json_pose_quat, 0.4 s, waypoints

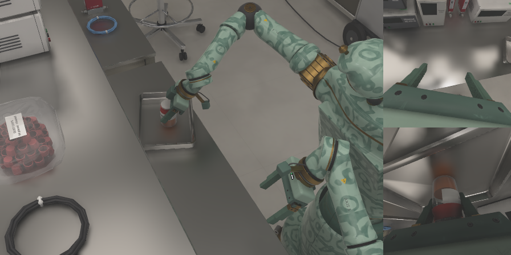R 564 -468 49, 50 -26 -83, 45 89 -1, 55. L 507 94 223, 54 -21 -82, -36 -93 0, 93. Camera 941 597 1170, -28 -63 -73, -91 42 -1
{"right": {"position": [0.564, -0.468, 0.049], "rotation": [0.285, 0.222, 0.929, -0.072], "gripper": 0.055}, "left": {"position": [0.507, 0.094, 0.223], "rotation": [0.055, 0.937, -0.175, 0.299], "gripper": 0.093}}

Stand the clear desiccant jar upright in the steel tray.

{"right": {"position": [0.562, -0.469, 0.039], "rotation": [0.284, 0.223, 0.930, -0.071], "gripper": 0.045}, "left": {"position": [0.508, 0.094, 0.222], "rotation": [0.055, 0.937, -0.175, 0.298]}}
